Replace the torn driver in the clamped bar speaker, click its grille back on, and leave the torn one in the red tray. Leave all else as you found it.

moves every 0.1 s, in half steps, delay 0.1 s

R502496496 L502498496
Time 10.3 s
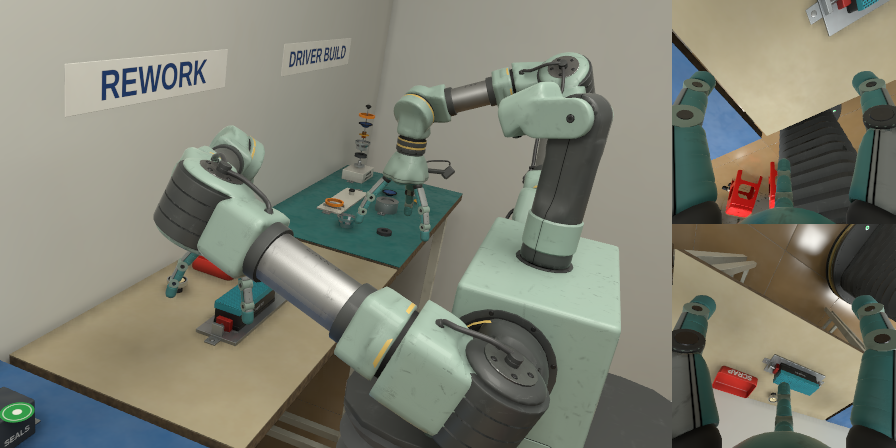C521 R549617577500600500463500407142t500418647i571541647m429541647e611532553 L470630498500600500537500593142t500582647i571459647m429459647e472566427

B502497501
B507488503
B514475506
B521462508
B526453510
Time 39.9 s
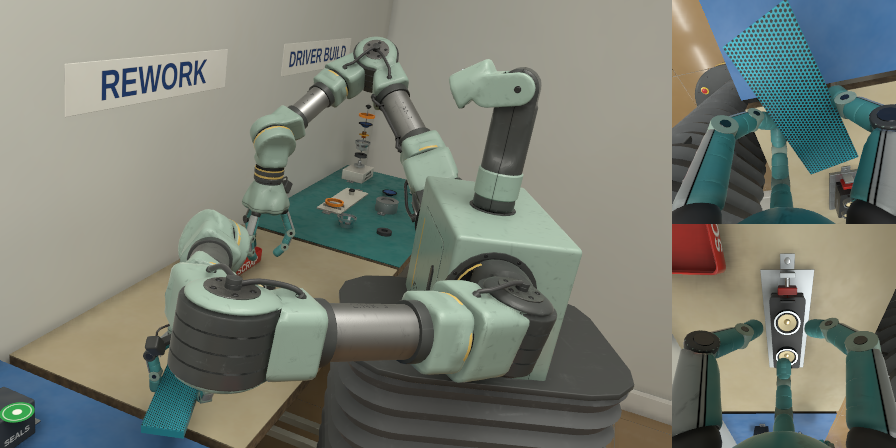C521 R479639569500600500561500421051t500467647i529516647m471516647e528542604 L468649455495600500400495506038t500556646i506489641m493489641e485581387

B500500499
B501499491
B502498475
B503498457
B504497442
B505496433
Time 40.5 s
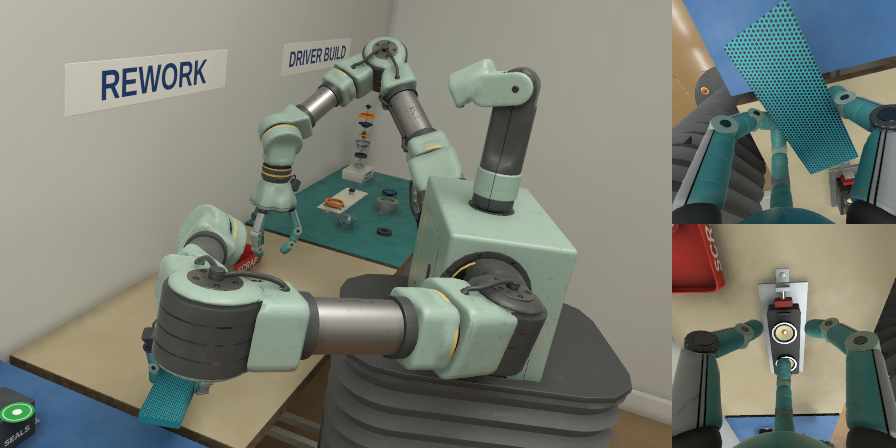C521 R484639575500600501556500417051t500467647i529516647m471517647e535542607 L466649462495600501401495512038t500556646i506489641m493489641e479581393

B506495430
B505496434
B504496443
B503497456
B502499474
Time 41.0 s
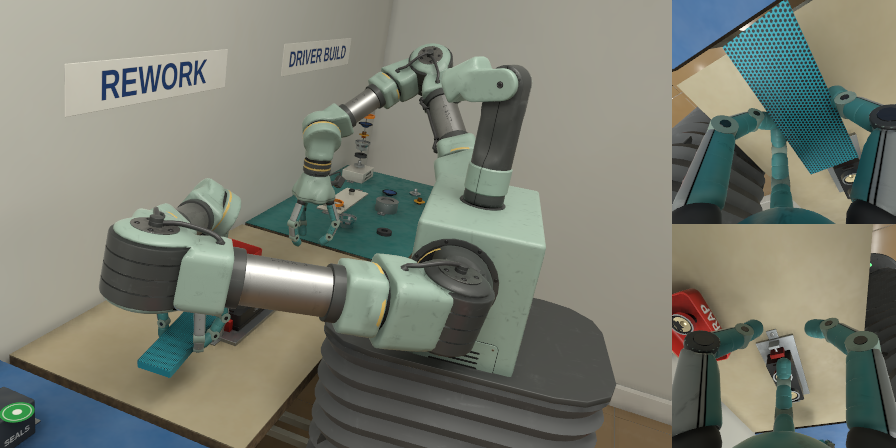C521 R505639596500600500536500407051t500467647i529516647m471517647e562542615 L461649490496600502406495534038t500556646i506489641m493489641e458581419

hold
hold
hold
hold
hold
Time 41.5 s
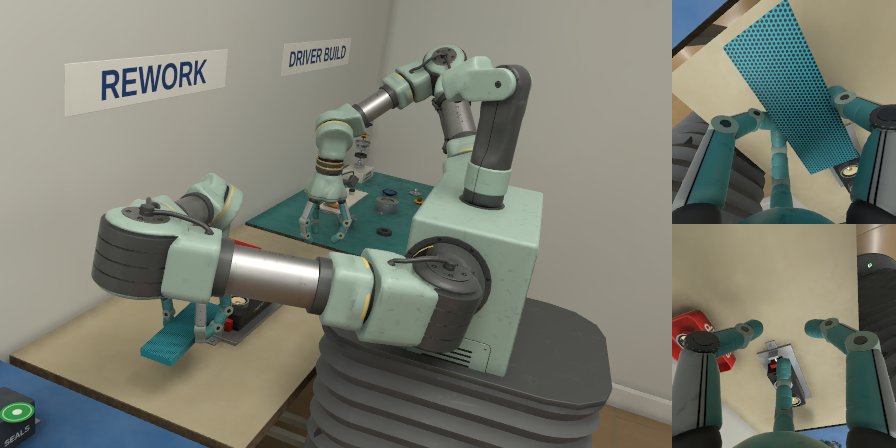C521 R510639598500600501531500405051t500467647i529516647m471517647e567542616 L461649495496600502408495538038t500556646i506489641m493489641e455581424

hold
hold
hold
L508498515499500502500
L515498537496500503500t500460490i506523495m495523495
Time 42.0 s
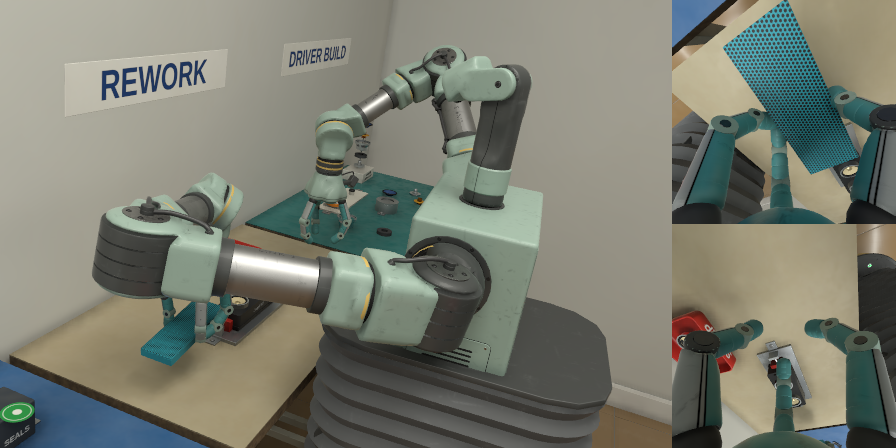C521 R510639599500600500531500405051t500467647i529516647m471517647e567542616 L461649495496600502408495538038t500556646i506489641m493489641e455581425

L526498572494500503500t500464493i508520498m492520498
L536498600492500503500t500467494i510518499m491518499
L544498624491500504500t500469495i510516499m490516499
L551498637t500471496i511515500m490515500
L553498642493500505500t500472496m490514500
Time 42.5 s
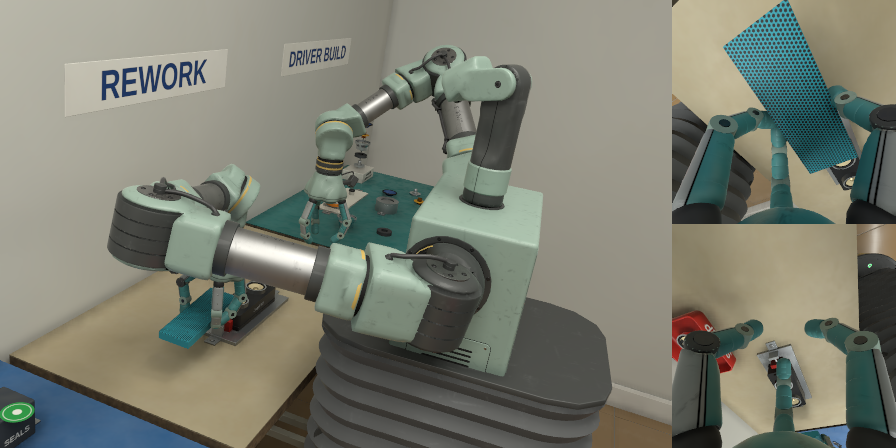C521 R510639599500600500531500405051t500467647i529516647m471517647e567542616 L466649511494600497408496538040t500556646i507488641m492489641e454580441

L554498643494500503500t500473496i511514500m490514500
L554498643494500503500t500474497
L552500644494500503500i497509496m503509496
L550504638495500504500t500475498i496508496m504508496
L548510629495500506500m503508497
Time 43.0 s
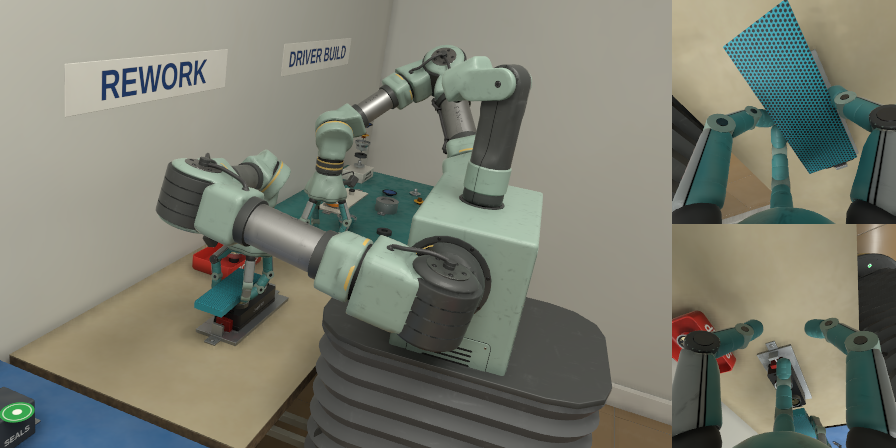C521 R510639599500600500531500405051t500467647i529516647m471517647e567542616 L476649538492599492408496539042t500555646i509487642m491487641e461580473

L539518599495502506500i498510497m501510497
L527526566494502503500i498511497m501511497
L514522534496500503500t500478497
hold
hold
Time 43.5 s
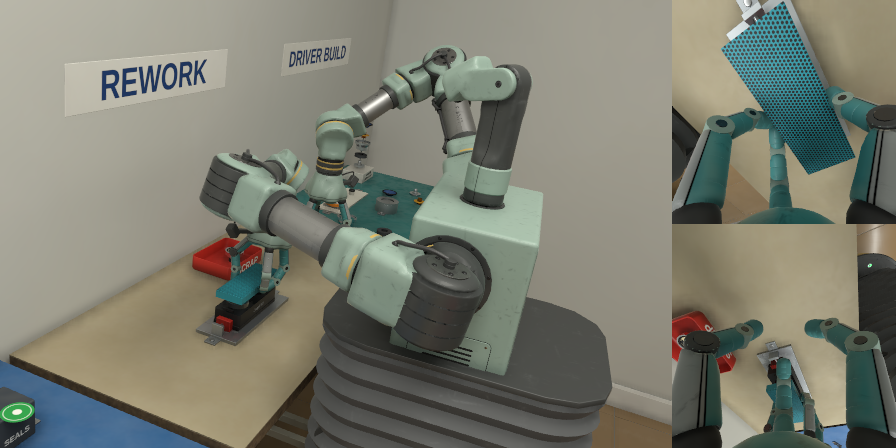C521 R510639599500600500531500405051t500467647i529516647m471517647e567541616 L481653555490599488408495539042t500554646i508486641m492486641e473582493

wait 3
Li499512497
L502498496
hold
hold
L499510497
L496524498497500501500
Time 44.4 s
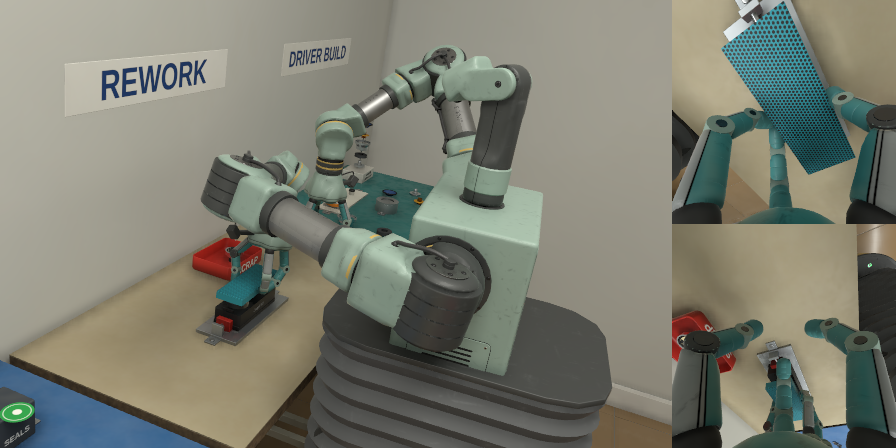C521 R510639599500600500531500405051t500467647i529516647m471517647e567542616 L481654555489599488408495539042t500554646i508486641m492486641e473583494

L496532498
L498530499
L501520498i500512497m500512497
hold
Lt500477497i499510497m501510498
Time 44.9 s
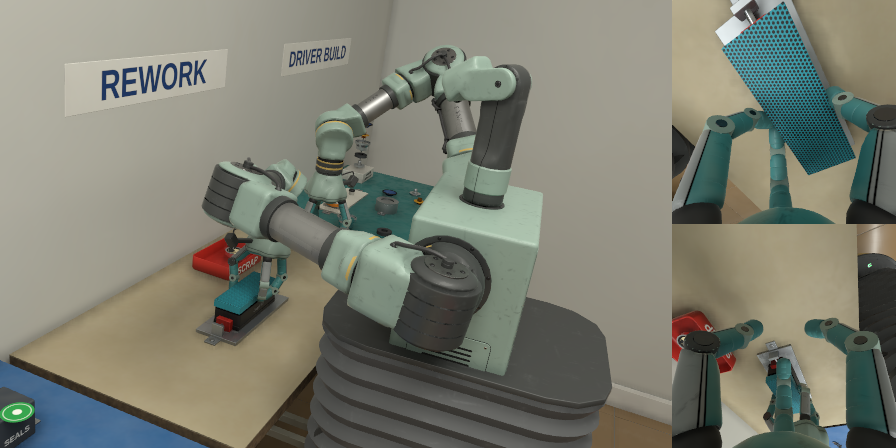C521 R510639599500600500531500405051t500467647i529516647m471517647e567542616 L481659555489599487408495539042t500554646i509486641m492486641e474586495

hold
hold
L501498498
hold
Lm499510499
L502498496
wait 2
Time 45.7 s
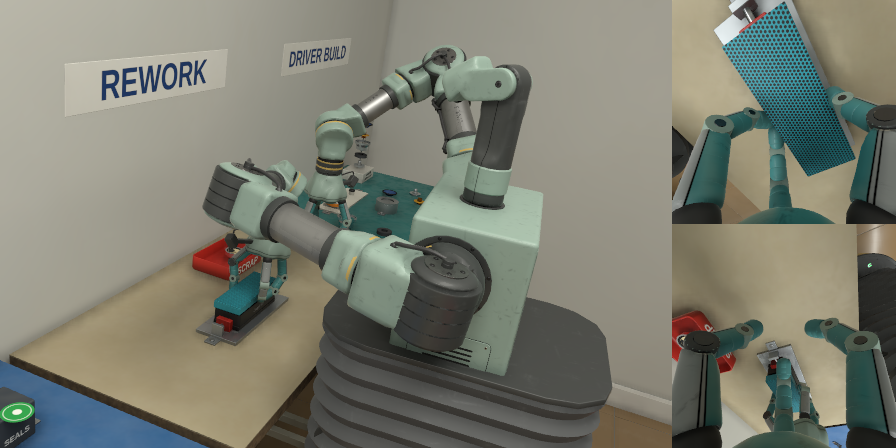C521 R510639599500600500531500405051t500467647i529516647m471517647e567542616 L481659555489599487408495539042t500554646i509486641m492486640e474586496

L501498498
hold
Lt500484499i498505499m501505500
L502500496t500495500i500502500m500502500
L502502496t500501500i501500500m499500500
L503504495t500502500i502500500m498499500
Lt500503500i503499500m497499500
Lt500504500i506498501m494498501
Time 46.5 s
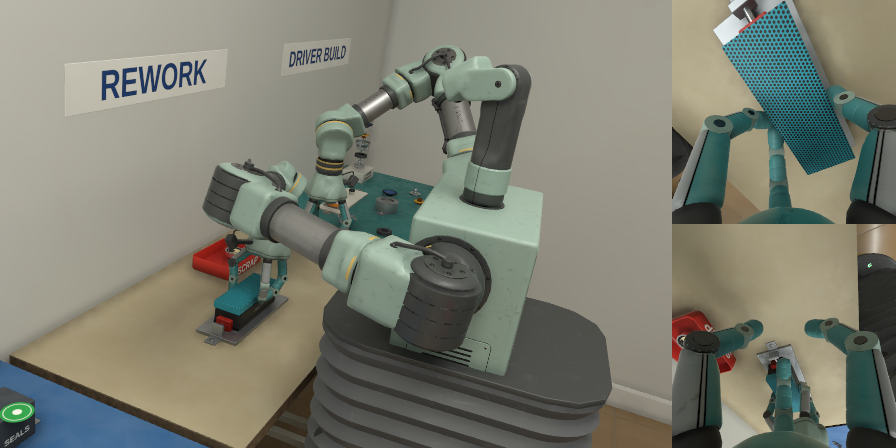C521 R510639599500600500531500405051t500467647i529516647m471517647e567542616 L481659555489598487408495539045t500556646i509484641m492484641e474586496

Lt500513500i528488504m472490505
Lt500513500i536487504m465487505
Lt500508500i531489504m468489504
Lt500499500i518495501m480494501
Lt500495500i508498500
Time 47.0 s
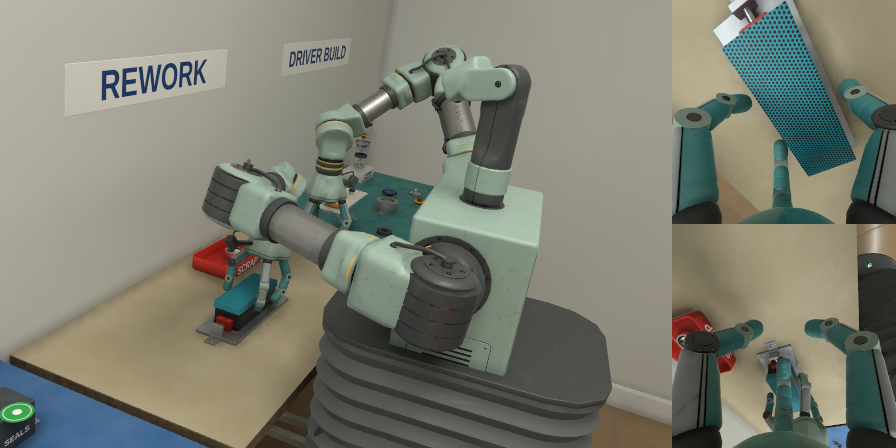C521 R510639599500600500531500405051t500467647i529516647m471517647e567542616 L481659555489598487408495539095t500569646i541473646m461473646e474586495

Lt500493500
Lt500493500i502500500m498500500
Lt500493500
L501490498t500495500
L501470498
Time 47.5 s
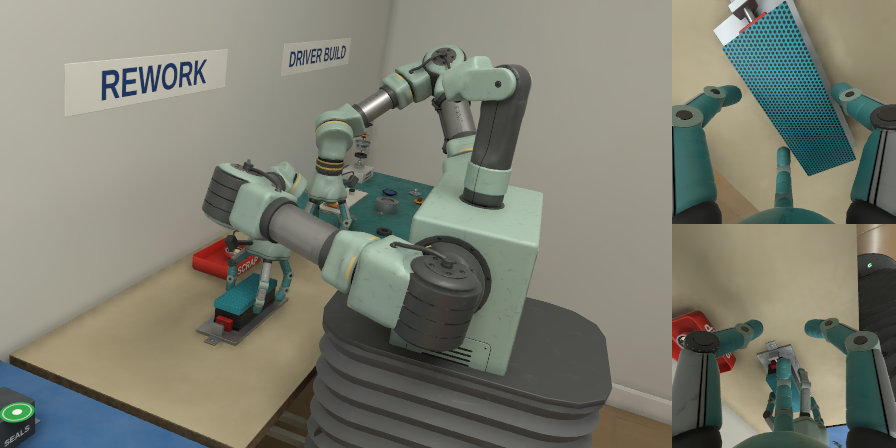C521 R510639599500600500531500405051t500467647i529516647m471517647e567542616 L481659555489598487408495539099t500560646i549471646m451472646e474586495

L494448499504500497500
L468442506512500490500
L440450512520500483500
L429470515524498481500
L435490512520498483500
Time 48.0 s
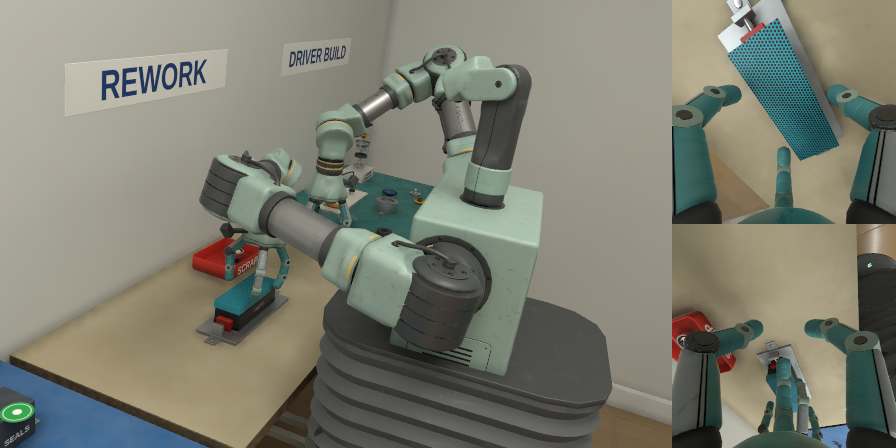C521 R510639599500600500531500405051t500467647i529516647m471517647e567541616 L477652556492599491408496539098t500558646i549471646m451472646e472582493

L460506508513500489500
L480516503507500495500
L496520500
L501522498
L502522496
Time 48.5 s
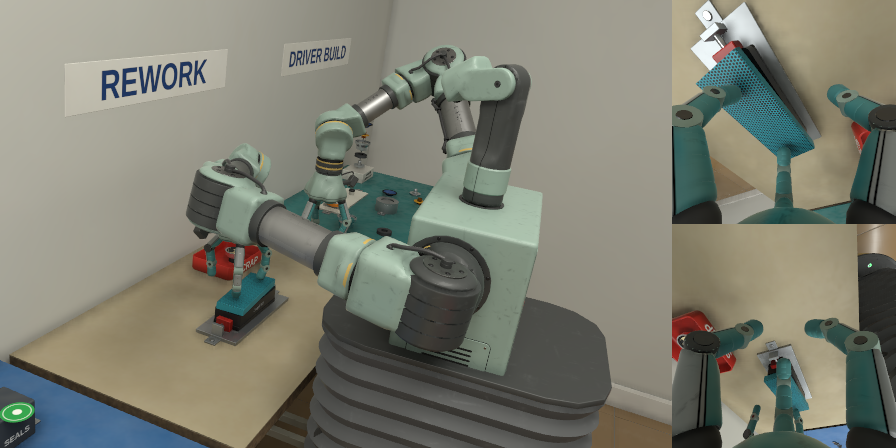C521 R510639599500600500531500405051t500467647i529516647m471517647e567542616 L469653559500600500408500538098t500558646i549471646m451472646e469586488

L500526496
L502532496i500500501
L501536498
L501536498m500500501
Li500500502m499500502
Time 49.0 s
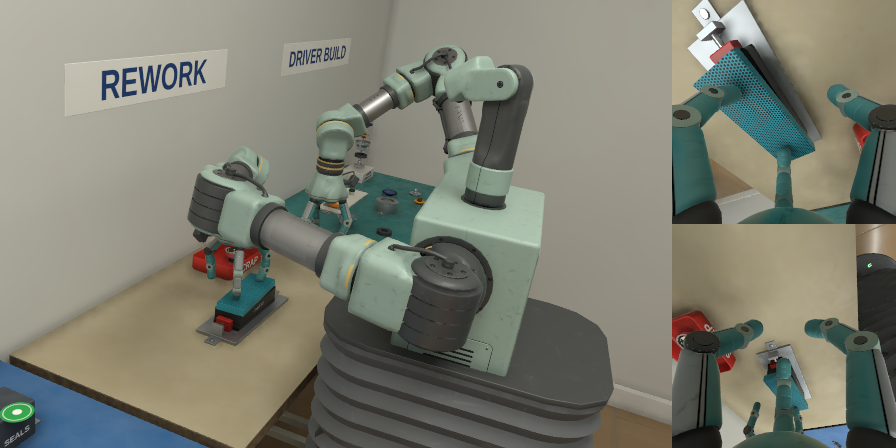C521 R510639599500600500531500405051t500467647i529516647m471517647e567542616 L469654559501600500407501538098t500558646i549472645m451472645e469587489

hold
hold
L500520496t500503500i503497503m495497503
L500500496t500512500i512492502m486492502
L501470494t500517501i522486501m475486500
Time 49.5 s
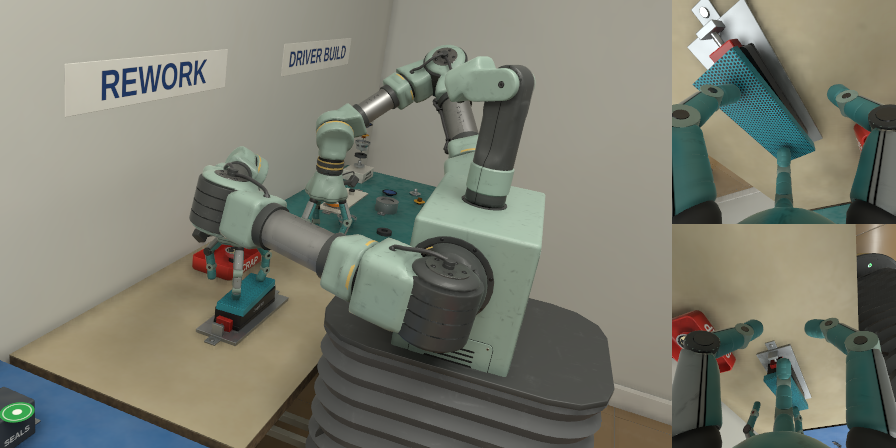C521 R510639599500600500531500405051t500467647i529516647m471517647e566542616 L469654559502600500408502538098t500558646i550472645m451472646e469588489

L504436488t500518500i526485498m472485497
L511402474m479489495
L518382453i502500499m498499499
L524392431i495504501m506503502
L525412421t500499500m508504502
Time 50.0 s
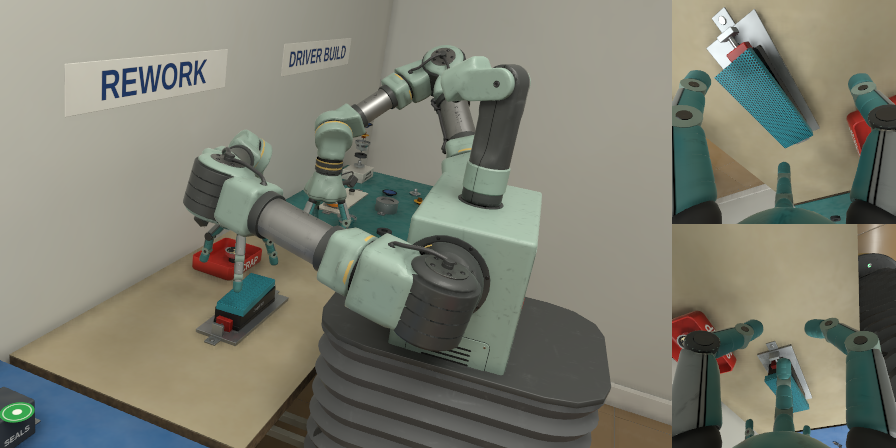C521 R510639599500600500531500405051t500467647i529516647m471517647e567542616 L470643556500600500408500538142t500579647i574457645m425457644e468579486

L520436427t500499500
L517456441
L511474461
hold
hold
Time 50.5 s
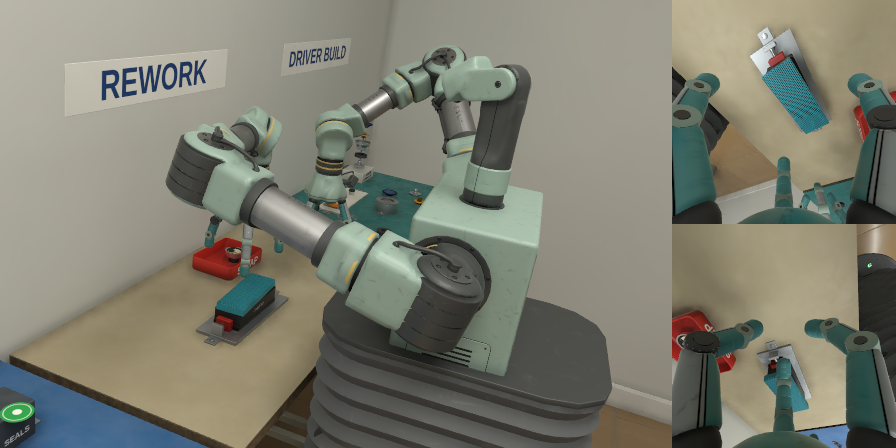C521 R510639599500600500531500405051t500467647i529516647m471517647e567542616 L473631544500600500408500538140t500578647i568461647m433461647e464570474

hold
hold
L507506508500498500500
L512518520501496503500
L523538539501494503500
L530554551502492505500e518546557
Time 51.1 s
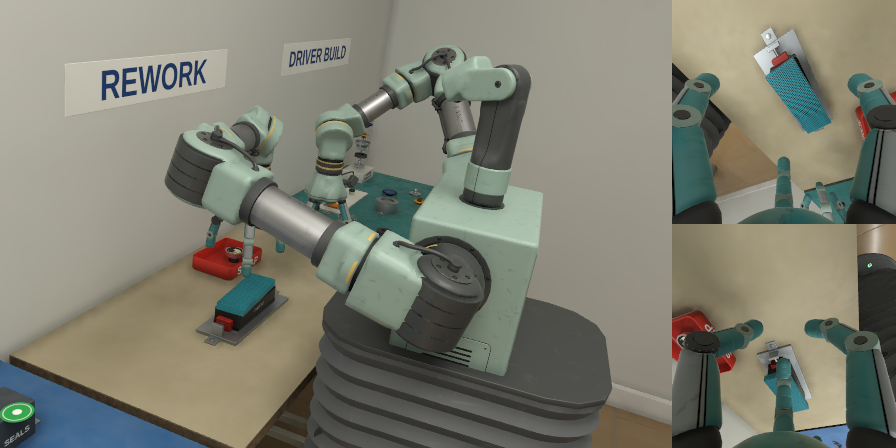C521 R510639599500600500531500405051t500467647i529516647m471517647e567542616 L474631544500600500407500538140t500578647i568461647m433461647e464570475

L532570555e519560559
L529578549502492505500
L521572533503492504500
L513558518503492504500
L508536506503496504500
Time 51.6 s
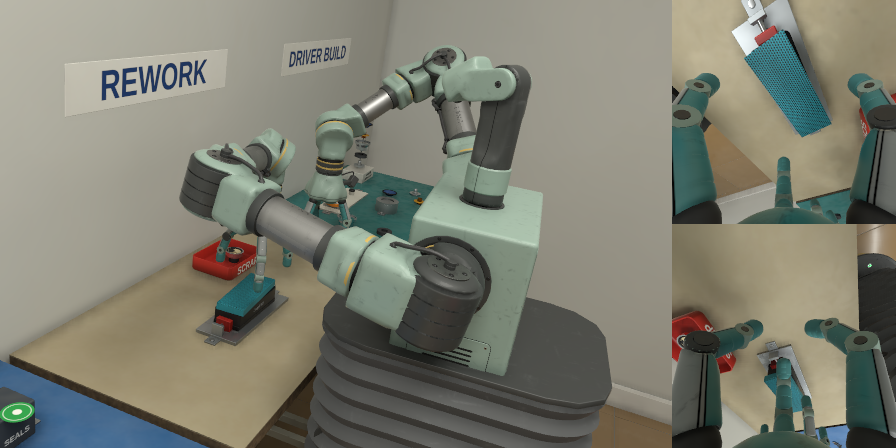C521 R510639599500600500531500405051t500467647i529516647m471517647e567542616 L479644554497600500406497533140t500578647i568461647m433461647e467580485

hold
hold
hold
hold
L502508496t500497500i497502500m504502500
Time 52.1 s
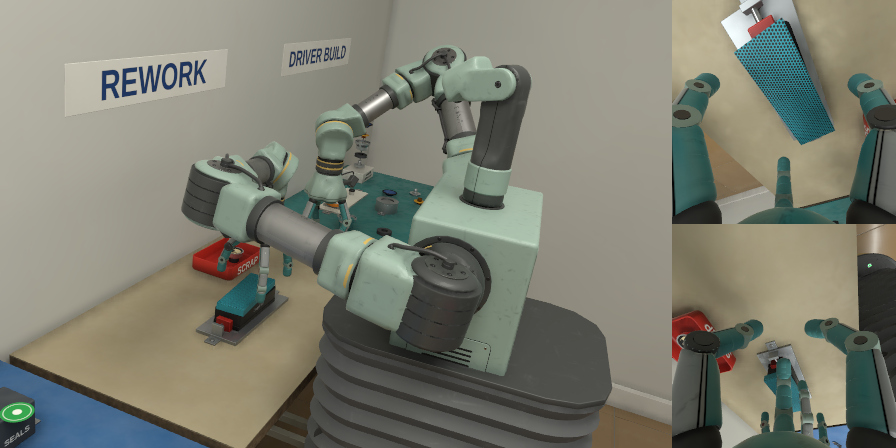C521 R510639599500600500531500405051t500467647i529516647m471517647e567542616 L480649555496600501405495531140t500578647i568461647m433461647e467583486

L502518496t500489500i490506500m510506500
L502536496502500501500t500489500m510506500
L502546496t500491500i491505500m510506500
L502548496t500494500i491505500m510506500
L502540496t500495500i490505500m510506500
